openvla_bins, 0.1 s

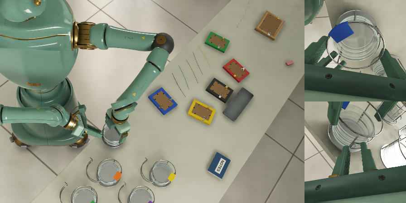R -233 139 1458, 76 40 50, 32 44 -84, 22. L -163 126 1451, -24 51 83, 56 77 -31, 102. Camera 1436, 17 -46 -87

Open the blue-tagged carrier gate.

128 128 128 128 128 128 0 128 128 128 128 128 128 213
